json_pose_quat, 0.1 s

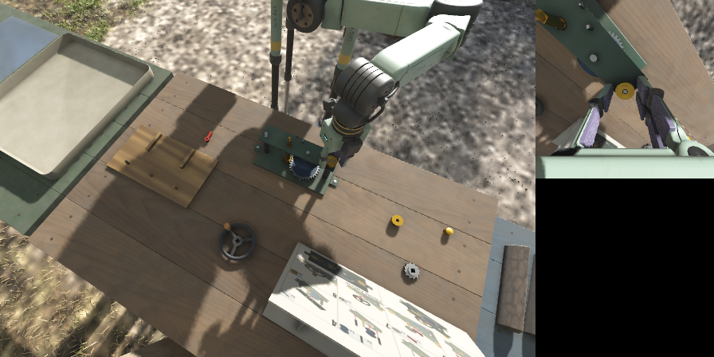R 651 168 933, 0 0 -100, -59 81 0, 38. Base. Camera 989 116 1496, -39 -14 -91, -29 96 -2
{"arm": {"position": [0.651, 0.168, 0.933], "rotation": [0.001, -0.312, 0.950, 0.000], "gripper": 0.038}, "base": [0.000, 0.000, 0.000]}

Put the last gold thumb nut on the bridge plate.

{"arm": {"position": [0.653, 0.172, 0.957], "rotation": [0.001, -0.330, 0.944, 0.001], "gripper": 0.050}}
